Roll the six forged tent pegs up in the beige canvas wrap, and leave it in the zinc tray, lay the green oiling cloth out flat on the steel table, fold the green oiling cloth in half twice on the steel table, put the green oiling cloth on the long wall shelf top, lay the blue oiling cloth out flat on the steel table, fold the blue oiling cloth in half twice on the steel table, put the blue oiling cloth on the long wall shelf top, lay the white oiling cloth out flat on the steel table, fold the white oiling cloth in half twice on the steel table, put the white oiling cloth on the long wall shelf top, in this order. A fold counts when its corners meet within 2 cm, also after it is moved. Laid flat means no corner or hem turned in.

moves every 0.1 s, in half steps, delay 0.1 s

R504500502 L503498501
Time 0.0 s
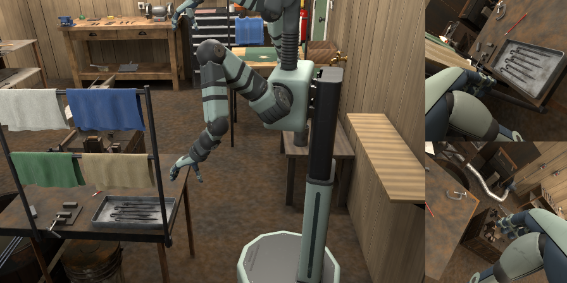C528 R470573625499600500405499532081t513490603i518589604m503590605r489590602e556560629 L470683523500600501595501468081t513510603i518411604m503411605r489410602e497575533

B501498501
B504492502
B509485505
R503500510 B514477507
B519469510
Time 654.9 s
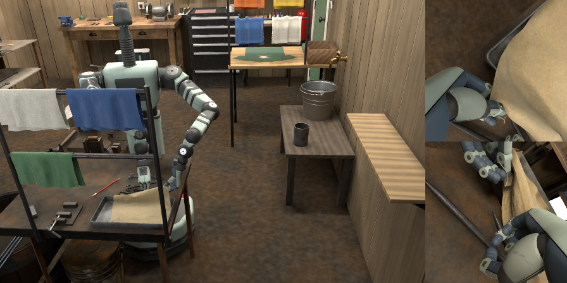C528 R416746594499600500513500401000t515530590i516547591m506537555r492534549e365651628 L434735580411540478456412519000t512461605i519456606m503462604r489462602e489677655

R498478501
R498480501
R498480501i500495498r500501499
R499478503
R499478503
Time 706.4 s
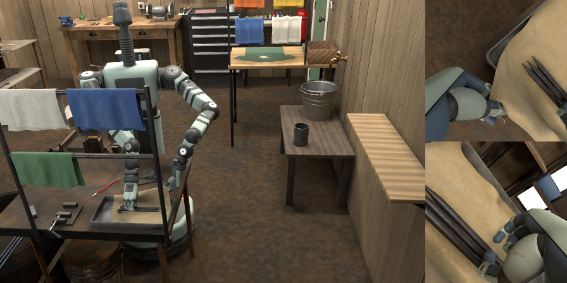C528 R407745558500599488494488401008t514525591i515554592m506536562r492533555e368663631 L434735580411540478456412519000t512461605i519456606m503462604r489462602e489677655

R495464503
R494454506
R493452511500496500500
R489456529503492501500e460450479
R483458556504490500500
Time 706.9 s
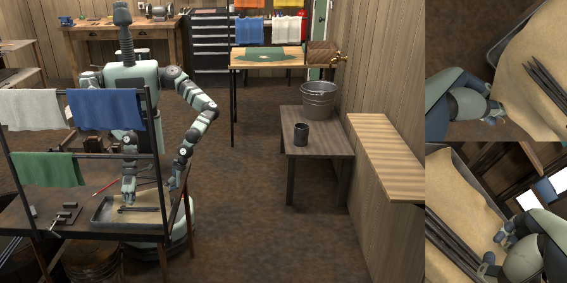C528 R406736559500599488496488401008t514525591i515554592m506536562r492533555e365654628 L434735580411540478456412519000t512461605i519456606m503462604r489462602e489677655

R483464576504488500500
R489474587504486500500
R495488585505486502500
R500498581505484502500
R501506575507484501500
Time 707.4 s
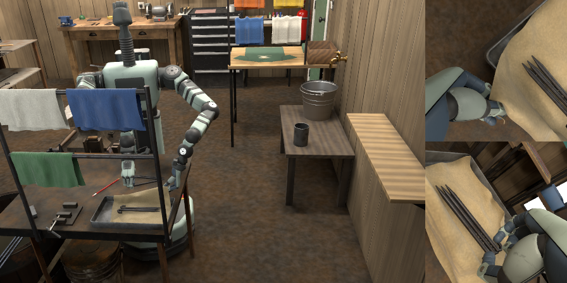C528 R404729579501600492508492401008t514525591i515554592m506536562r492533555e353640625 L434735580411540478456412519000t512461605i519456606m503462604r489462602e489677655

R501512575507484501500
R501518575505484502500
R504526576505484502500
R505532573505484502500e503520498
R505534566505486502500
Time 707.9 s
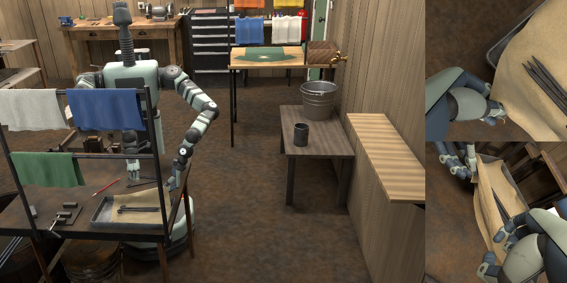C528 R405735601500600498525498403008t514525591i515554592m506536562r492533555e352639625 L434735580411540478456412519000t512461605i519456606m503462604r489462602e489677655

R504530551504490500500
R502522536503492498500
R500512521502496499500
hold
hold
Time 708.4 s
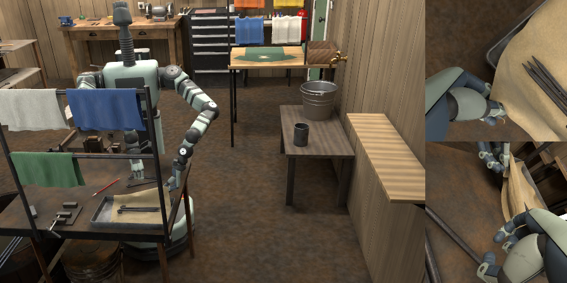C528 R406741609500600500530500405008t514525591i515554592m506536562r492533555e353643625 L434735580411540478456412519000t512461605i519456606m503462604r489462602e489677655

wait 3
R500500500
hold
R498500501
hold
hold
R499500503
R499502503
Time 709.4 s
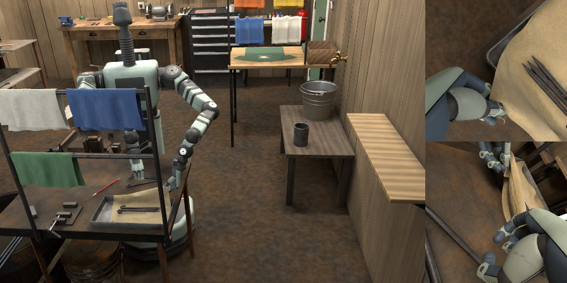C528 R406741609500600500530500405008t514525591i515554592m506536562r492533555e353643625 L434735580411540478456412519000t512461605i519456606m503462604r489462602e489677655

R498508504
R498512505
R498516505
R500518504
R500518504
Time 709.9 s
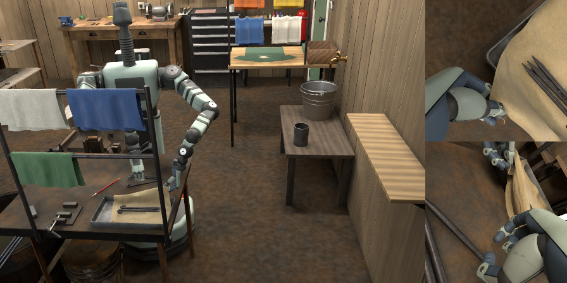C528 R407743609500600500530500405008t514525591i515554592m506536562r492533555e354645625 L434735580411540478456412519000t512461605i519456606m503462604r489462602e489677655

R499518503
R497516502
R497514502
R499512503
R499510503
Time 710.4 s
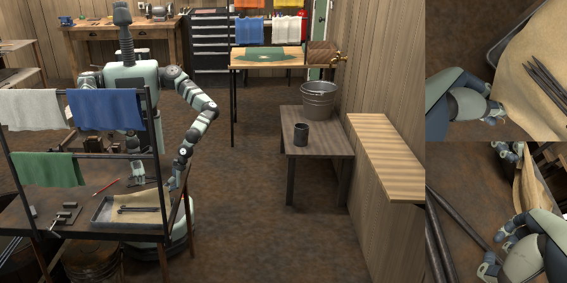C528 R407749610500600500530500405008t514525591i515554592m506536562r492533555e355649625 L434735580411540478456412519000t512461605i519456606m503462604r489462602e489677655

R498506501
R498502501
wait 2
Rt500503500i500497500
Rt500505500i500495500
hold
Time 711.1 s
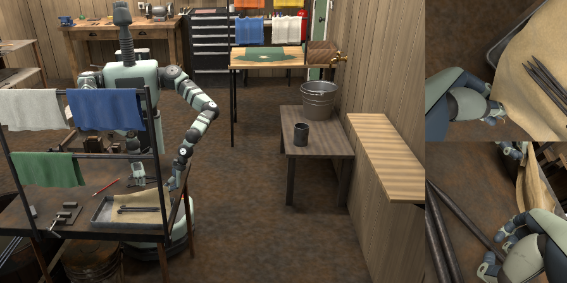C528 R407750610500600500530500405007t514525591i515553591m506536562r492533555e356650625 L434735580411540478456412519000t512461605i519456606m503462604r489462602e489677655

Ri500495500
Ri500495500
Rt500499500i500497500
Rt500500499i500499499
Rt501503498i501498498m500500498r500501498
Rt501504498m500500497r500500497
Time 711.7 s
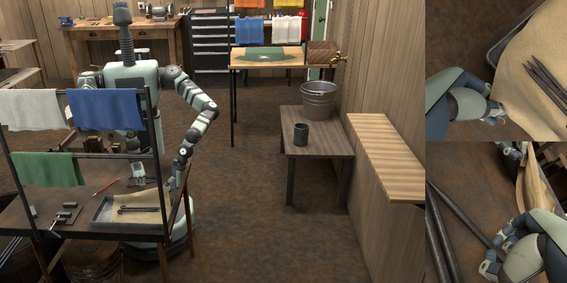C528 R407750610500600500530500405000t514529590i516547591m506536562r492534555e356650625 L434735580411540478456412519000t512461605i519456606m503462604r489462602e489677655

Rt501505498i501496498
Rm500500497r500500498
Rr500500498
Rm500500497r500500498
R498494501r500500498
R498488501m500500497r500500498
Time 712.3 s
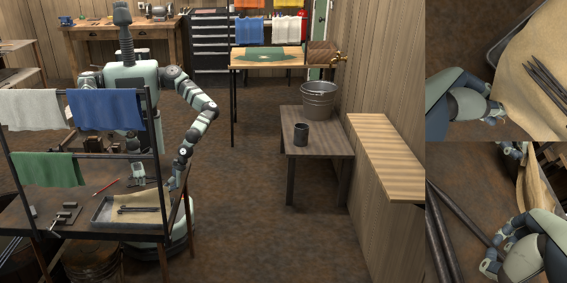C528 R407750610500600500530500405000t515530590i516547591m506536556r492534550e356649625 L434735580411540478456412519000t512461605i519456606m503462604r489462602e489677655

R498482501
R499478503
R499478503i500496498m500501498r500501499
R498478501
R497480502
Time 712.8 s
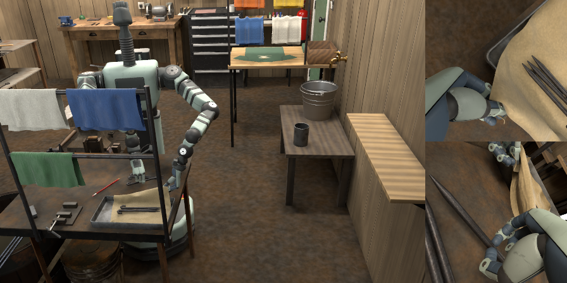C528 R407745610500600500530500405000t515530590i516547591m506537553r492534548e355646625 L434735580411540478456412519000t512461605i519456606m503462604r489462602e489677655

R497480502
R498480501m500501500r500501499
R499480503
R499480503
R498478501e495492498
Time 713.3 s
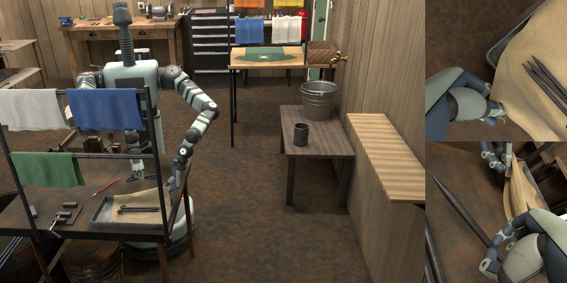C528 R407740610500600500530500405000t515530590i516547591m506538553r492536547e354642625 L434735580411540478456412519000t512461605i519456606m503462604r489462602e489677655

R498484501
hold
R498496501
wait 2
R499492498500502500500
R501486493498504501500
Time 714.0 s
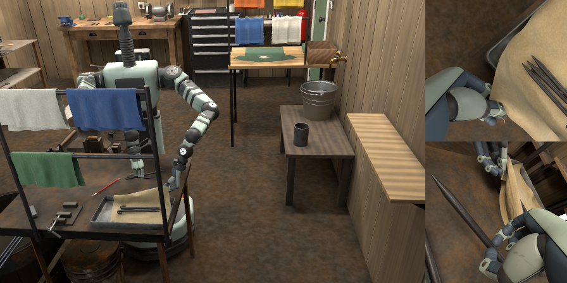C528 R407738609500600500530500405000t515530590i516547591m506538553r492536547e353641625 L434735580411540478456412519000t512461605i519456606m503462604r489462602e489677655

R504476482497508499500
R505468472497512499500
R503462461497518499500
R505460456496520500500
R503464452496520500500
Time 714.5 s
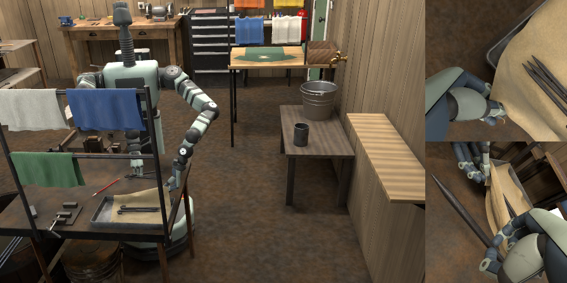C528 R408732603500600498521498402000t515530590i516547591m506538553r492536547e354637626 L434735580411540478456412519000t512461605i519456606m503462604r489462602e489677655

R501470449496520500500
R495480447496518500500
R495486446496516500500
R491492443497512499500
R489494440497510499500
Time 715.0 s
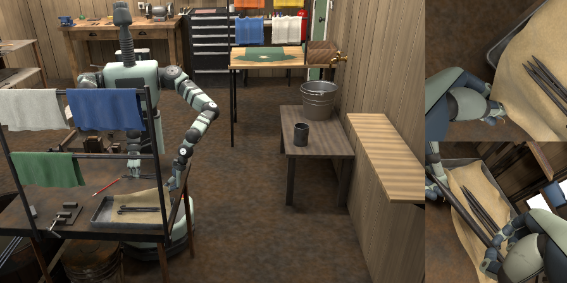C528 R408725587499600494503494400000t515530590i516547591m506538553r492536547e357636627 L434735580411540478456412519000t512461605i519456606m503462604r489462602e489677655

R489494440497512499500e501520497
R493496442497510499500
R494504444497506499500
R495512446
R497524451
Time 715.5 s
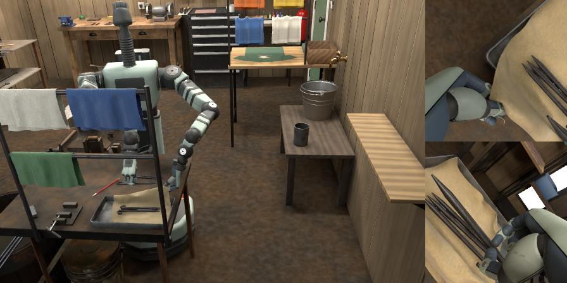C528 R406725571499600493495493400000t515530590i516547591m506538553r492536547e359642627 L434735580411540478456412519000t512461605i519456606m503462604r489462602e489677655

R502532455
R504536466
R504534479
R502532492
R503532498
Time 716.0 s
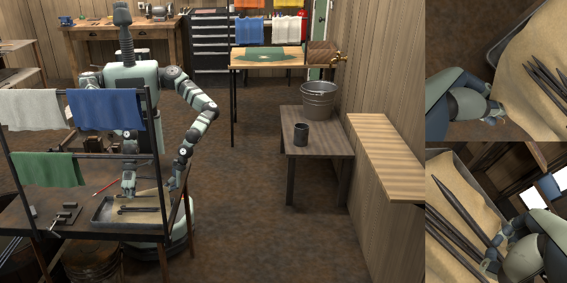C528 R407734561499600493495493400000t515530590i516547591m506538553r492536547e365652628 L434735579411540478456412519000t512461605i519456606m503462604r489462602e489677655

R503532501
R503530501
R503526501
R504520502
R499514503
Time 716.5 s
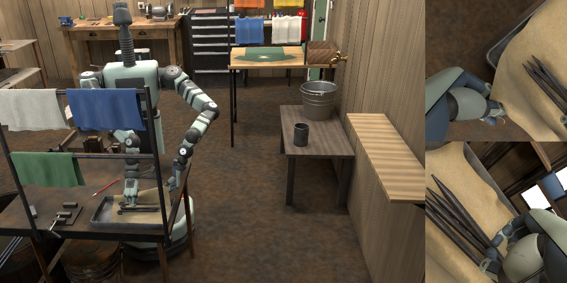C528 R408743560499600493495493400000t515530590i516547591m506538553r492536547e369661631 L434735580411540478456412519000t512461605i519456606m503462604r489462602e489677655

R498508504
hold
hold
hold
hold
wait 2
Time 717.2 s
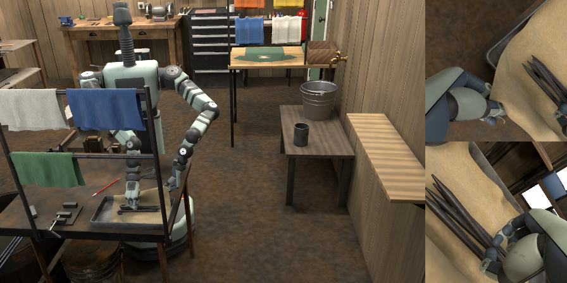C528 R408745560499600493495493400000t515530590i516547591m506538553r492536547e369662631 L434735580411540478456412519000t512461605i519456606m503462604r489462602e489677655

R496496505
hold
hold
Rt500504499i501495498r500501500
hold
hold
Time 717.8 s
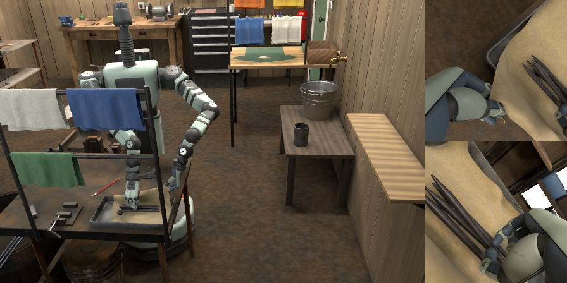C528 R408745561499600493495493400000t515530590i516546591m506538553r492536547e369661631 L434735580411540478456412519000t512461605i519456606m503462604r489462602e489677655

Rt500503499i501496498
Rt500501499i500499499
Rt500500499i499500500
Ri500501500
Rt500499500i500502500m500500501r500499501
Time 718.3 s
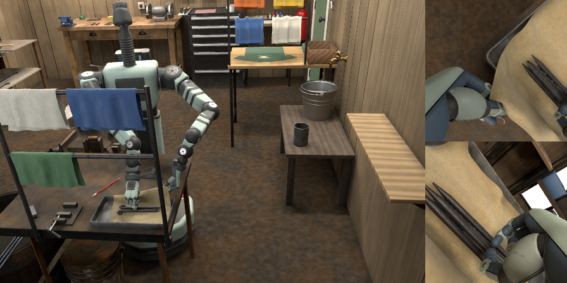C528 R408745561499600493495493400000t515530590i516546592m506538553r492536547e369661631 L434735580411540478456412519000t512461605i519456606m503462604r489462602e489677655

Ri500504500m500499504r500499504
Rm500498506r500498505
Rt500497500i499504500m500499506r500498505
Rm500500505r500499504
Rr500500503
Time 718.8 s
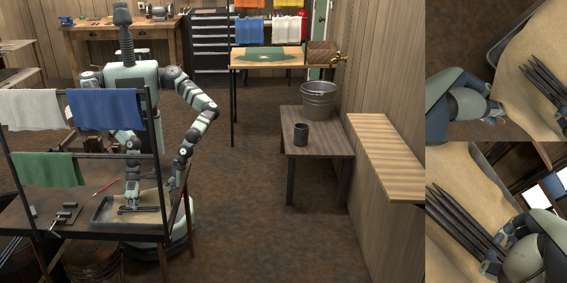C528 R408745561499600493495493400004t515527590i515551592m506536559r492534553e369661631 L434735580411540478456412519000t512461605i519456606m503462604r489462602e489677655

Ri500502500r500500502
Rt500498501i500502500m500500501
R497494502
R497480502
R495464503
R493456504500502500500
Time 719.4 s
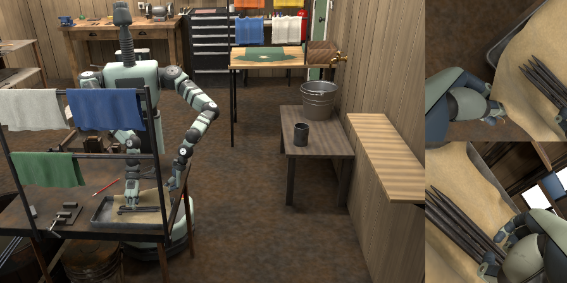C528 R408742561499600493495493400008t515525591i515554592m506537562r492534555e368660631 L434735580411540478456412519000t512461605i519456606m503462604r489462602e489677655

R492454509
R487456530502502499500
R478460551502504499500
R478468570503506501500
R481476580504506500500
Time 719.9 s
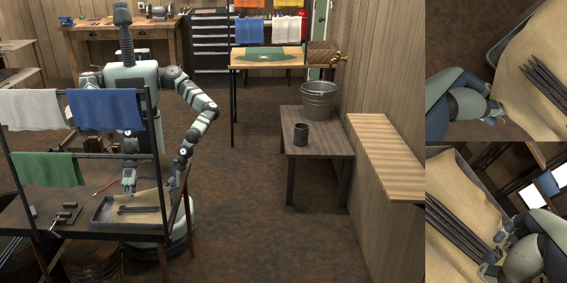C528 R405731570499600494492494401009t515525591i515554592m506537562r492534555e360644627 L434735580411540478456412519000t512461605i519456606m503462604r489462602e489677655

R489488578e478482494
R491496574503504501500
R492502571503504501500
R495504572503504501500
R497504573503504501500
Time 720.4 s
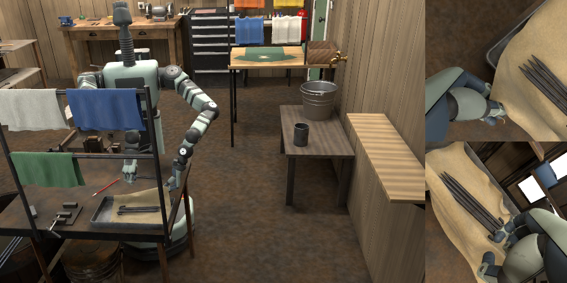C528 R403730588499600496489496401009t515525591i515554592m506537562r492534555e357641626 L434735580411540478456412519000t512461605i519456606m503462604r489462602e489677655

R498508574503504501500e518496508
R498512574502504499500e529496511
R498516574502504499500e536498514
R498522574503504501500e542502518
R499526576503504501500e546510520
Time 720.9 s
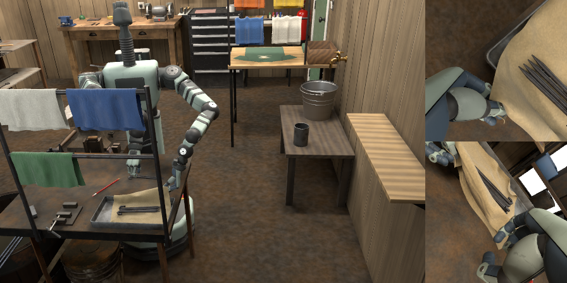C528 R403734609500600498485498401009t515525591i515554592m506537562r492534555e366640629 L434735580411540478456412519000t512461605i519456606m503462604r489462602e489677655

R502528568503504501500e543518519
R501528559503504501500
R500522541
R500514525
R501506513
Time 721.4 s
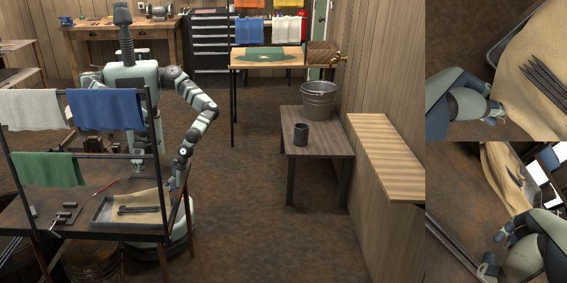C528 R404740623499600500483500402009t515525591i515554592m506537562r492534555e374645633 L434735580411540478456412519000t512461605i519456606m503462604r489462602e489677655

hold
hold
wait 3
R499500498
hold
R498500501
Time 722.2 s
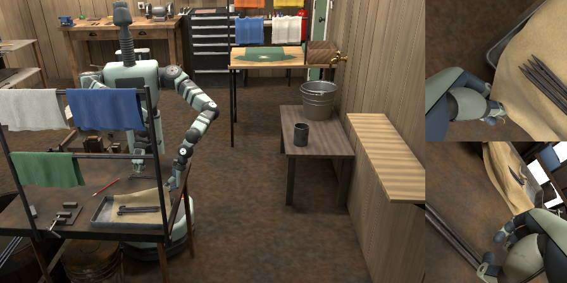C528 R404741623499600500483500402009t515525591i515554592m506537562r492534555e374645633 L434735580411540478456412519000t512461605i519456606m503462604r489462602e489677655

hold
hold
R498502501
R498506501
R498510501
R497514499500498500500
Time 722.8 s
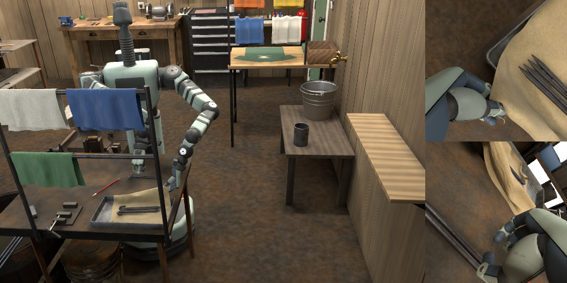C528 R404742623499600500483500402009t515525591i515554592m506537562r492534555e375646633 L434735580411540478456412519000t512461605i519456606m503462604r489462602e489677655

R496518500500496500500
R496518500499496498500
R498516501
R498514501500498500500
R498512501
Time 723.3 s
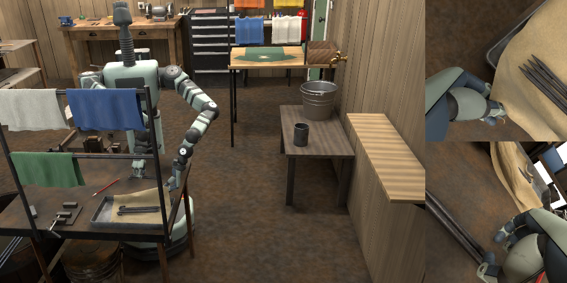C528 R404747622500600500485500401009t515525591i515554592m506537562r492534555e375649633 L434735580411540478456412519000t512461605i519456606m503462604r489462602e489677655

R498512501
R498508501
R498504501
R497504495t500499501
R497504490
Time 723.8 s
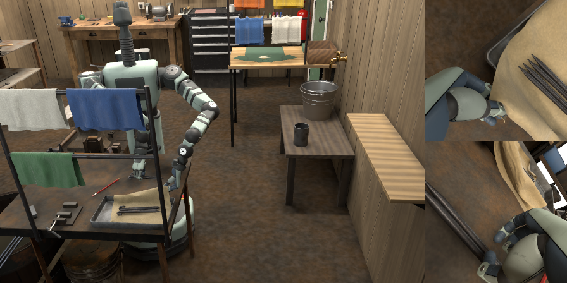C528 R404748622500600500486500401007t514526590i515554592m506537562r492534555e375650634 L434735580411540478456413519000t512461605i519456606m503462604r489462602e489677655

R496504489
R497502486
R496502484t501499502
R496502484
R495502487
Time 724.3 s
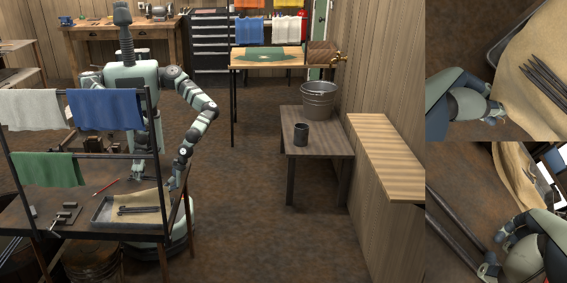C528 R404748618500600500486500401008t514525590i515554592m506537562r492534555e373650633 L434735580411540478456412519000t512461605i519456606m503462604r489462602e489677655

R497502490
R498498497
R498492501t501500502
R498486504
R498482505
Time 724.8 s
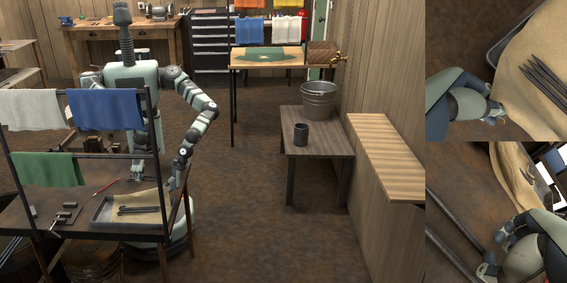C528 R404748617499600500486500401009t515524591i515554592m506537562r492534555e372649632 L434735579411540478456412519000t512461605i519456606m503462604r489462602e489677655

R498486505t500501499
R498492505
hold
R498496501
hold
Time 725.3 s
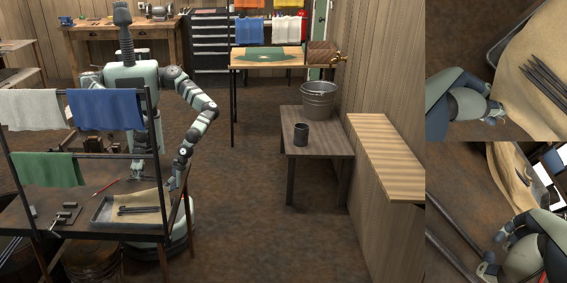C528 R404745617500600500486500401008t515525591i515554592m506537562r492534555e372647632 L434735580411540478456412519000t512461605i519456606m503462604r489462602e489677655

hold
R498500504
hold
R498502505500502500500
R498502505
R498504505500504500500
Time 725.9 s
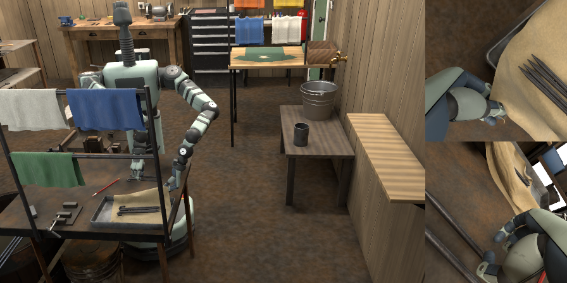C528 R404745618499600500485500401008t515525591i515554592m506537562r492534555e373647632 L434735580411540478456412519000t512461605i519456606m503462604r489462602e489677655

R498506505
R498508505500502500500
R499508503499502498500
R498508501
R498510501
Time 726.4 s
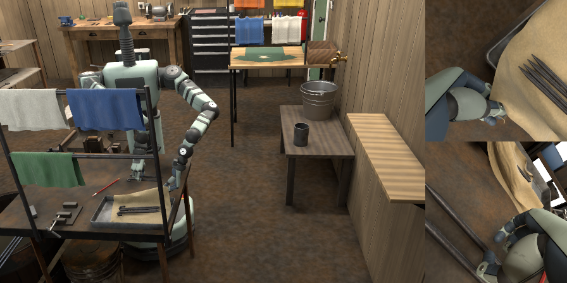C528 R404747619500600500482500402008t515525591i515554592m506537562r492534555e374649633 L434735580411540478456412519000t512461605i519456606m503462604r489462602e489677655

R499512503
R499510503
R497506502
R497506502t500499500
hold
